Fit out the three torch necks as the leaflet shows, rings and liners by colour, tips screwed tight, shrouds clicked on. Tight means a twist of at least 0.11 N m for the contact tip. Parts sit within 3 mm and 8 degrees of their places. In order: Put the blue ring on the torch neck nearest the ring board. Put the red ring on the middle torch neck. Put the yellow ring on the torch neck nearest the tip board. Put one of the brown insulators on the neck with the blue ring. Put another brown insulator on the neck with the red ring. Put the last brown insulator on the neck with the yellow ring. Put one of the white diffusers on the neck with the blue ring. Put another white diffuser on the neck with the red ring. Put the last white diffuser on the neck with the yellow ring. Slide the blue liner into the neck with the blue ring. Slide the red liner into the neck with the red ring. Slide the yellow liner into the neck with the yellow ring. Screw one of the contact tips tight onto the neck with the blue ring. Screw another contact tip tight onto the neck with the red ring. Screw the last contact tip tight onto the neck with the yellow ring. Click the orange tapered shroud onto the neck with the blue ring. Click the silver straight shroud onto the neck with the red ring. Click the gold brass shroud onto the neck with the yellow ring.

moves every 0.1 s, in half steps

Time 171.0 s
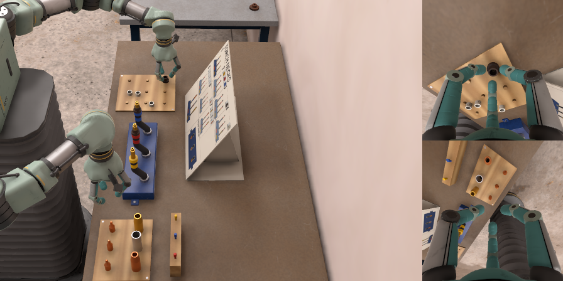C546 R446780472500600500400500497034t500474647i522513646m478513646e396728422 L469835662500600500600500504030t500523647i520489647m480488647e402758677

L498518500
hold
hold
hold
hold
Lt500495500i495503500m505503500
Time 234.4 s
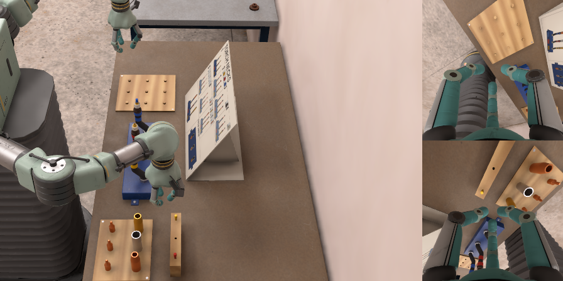C546 R481804485498600500400498496019t500483646i516509647m485508646e423737446 L437784639500600500600500504035t500526646i522487646m478487646e387732688

R531546379
R533544381
R528542389
R526540403500500496500
R517538429
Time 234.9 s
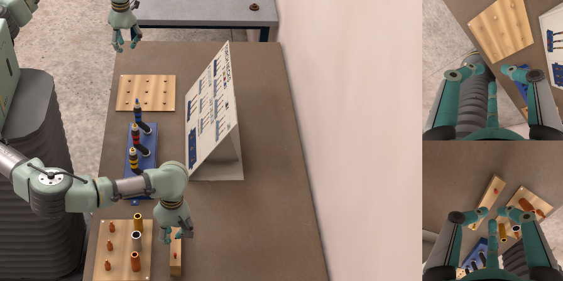C546 R488813461499600500400499496019t500483646i516509647m485508646e421743442 L437784638500600500600500504035t500526646i522487646m478487646e387732688

R510534454
R505522478
R500510492
hold
hold
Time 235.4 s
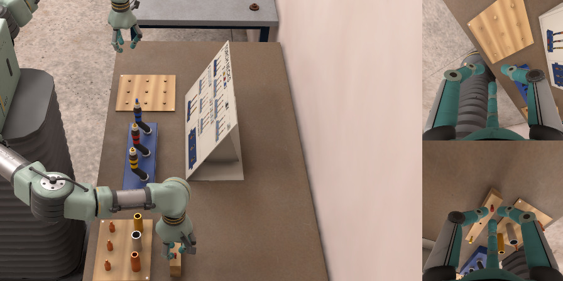C546 R490818455500600500400500496019t500483646i516509647m485508646e421746442 L437784638500600500600500504035t500526646i522487646m478487646e387732687

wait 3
R498496502
hold
hold
R498510502
R498522502
R498532502
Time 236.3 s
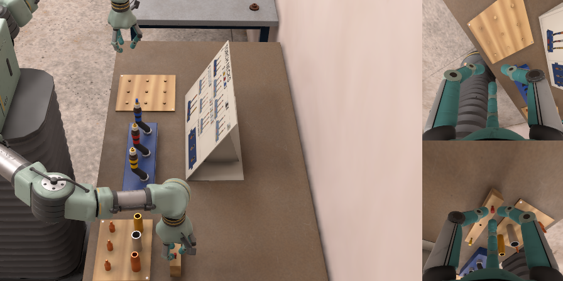C546 R490820455500600500400500496019t500483646i516509647m485508646e421747442 L437784639500600500600500504035t500526646i522487646m478487646e387732687

R498530500
R498520500
hold
hold
hold
Rt500504500i496498500m503498500
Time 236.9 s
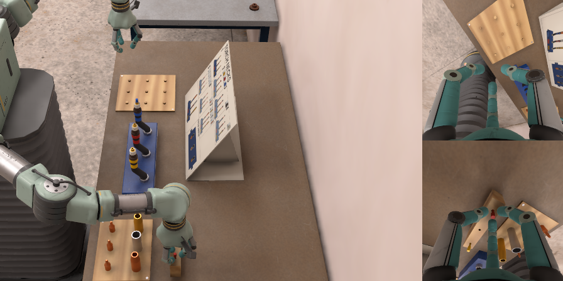C546 R490824455500600500400500496019t500483647i516509647m485508646e421750443 L437784638500600500600500504035t500526646i522487646m478487646e387732687

Rt500505500m504498500
Rt500505500i496497500m504498500
Rt500505500i495497500m504498500
Rt500505500i495497500m504498500
Rt500505500i495497500m504498500
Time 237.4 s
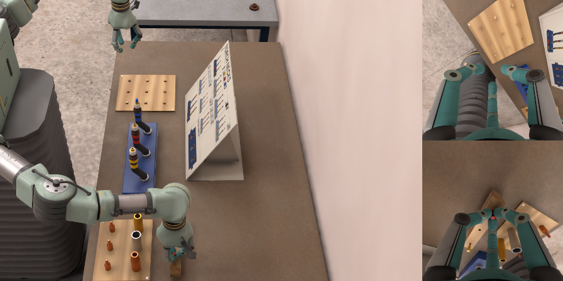C546 R490824455500600500400500496006t500490647i510506647m490506647e421750443 L437784638500600500600500504035t500526646i522487646m478487646e387732687

Rt500501500i499499500m501500500
Rt500505497i492496495m507496496
Rt500510493i486492490m514492491
Rt500514492i482490487m518490488
hold
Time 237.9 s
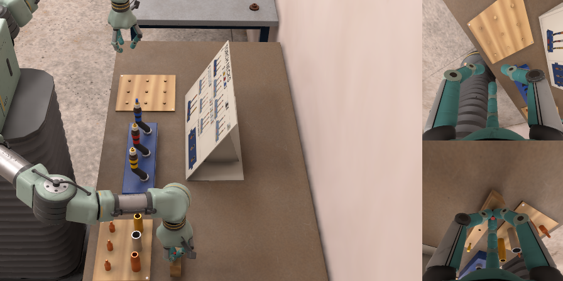C546 R490824455500600500400500496003t500492646i508504646m491505646e421750443 L437784638500600500600500504035t500526646i522487646m478487646e387732687

Ri484491489
hold
hold
R498480500
R498458500
R498430500
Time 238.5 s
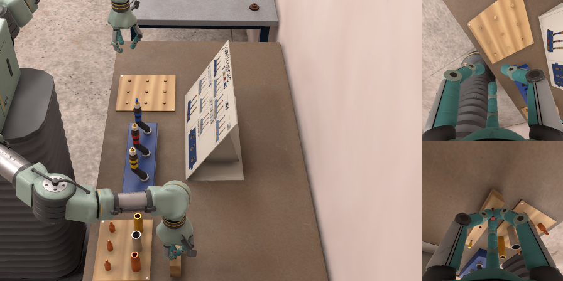C546 R490822455500600500400500496002t500492646i508504646m491505646e421748443 L437784638500600500600500504035t500526646i522487646m478487646e387732687

R496412502
R494408506
R491416516
R483432537
R476444563
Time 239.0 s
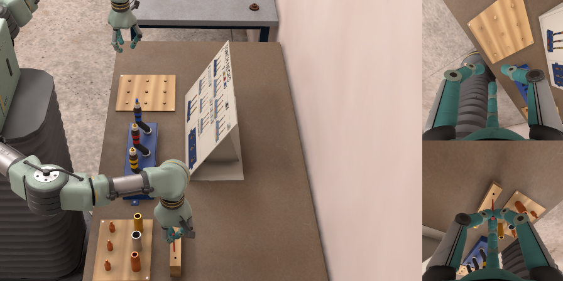C546 R489805458501600500400501496002t500492646i508504646m491505646e420739441 L437784638500600500600500504035t500526646i522487646m478487646e387732687

R467448587
R460446603
R458442612
R456442614
R456444614
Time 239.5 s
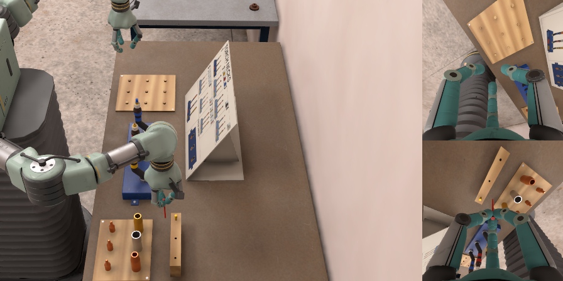C546 R482794478501600500400501496002t500492646i508504646m491505646e420732443 L437784639500600500600500504035t500526646i522487646m478487646e387732687

R456444614
R456444614500500502500
R456444616
R456444614
R456446614
